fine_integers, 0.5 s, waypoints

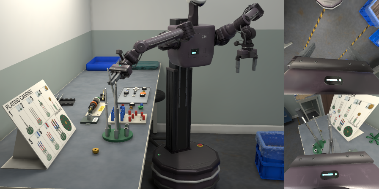R 435 -732 235, 49 -74 -46, -84 -54 -2, 10. L 507 77 231, 0 0 -100, 0 100 0, 110. Base. Camera 2021 -1296 659, -87 40 -28, 42 91 -1
43489,-73158,23491,20462,-11368,12532,1001,50656,7670,23066,7,-31384,-37,11000,0,0,0

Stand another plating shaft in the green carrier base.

59363,-69406,22545,18268,-9831,14695,0,50623,7686,23085,5,-31397,-18,11000,-14,-4,3
